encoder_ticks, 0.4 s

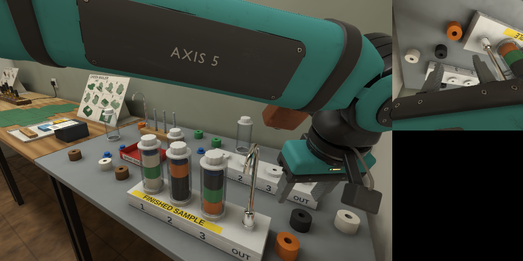R joints 60 -1 102 20 78 -93, 422 -472 154, 30 16 -94, -48 88 0, 58. Camera 83 -430 396, 83 41 -37, 44 -90 -1
2729,2041,3213,2277,2938,990,58

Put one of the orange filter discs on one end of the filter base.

2728,2061,3300,2289,2838,953,58
